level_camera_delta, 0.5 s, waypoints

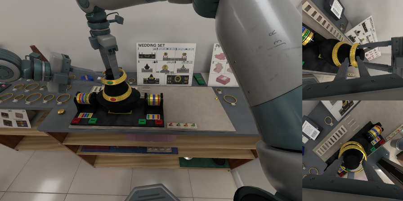R -176 285 448, 0 100 0, 63 0 -78, 76. L -225 290 407, 66 54 52, 42 -84 34, 32. Base. Head -6 46. Camera 549, 0 72 69, 100 0 0

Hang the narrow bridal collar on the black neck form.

R499500500500500500502 L501501501500500500481 B500500500
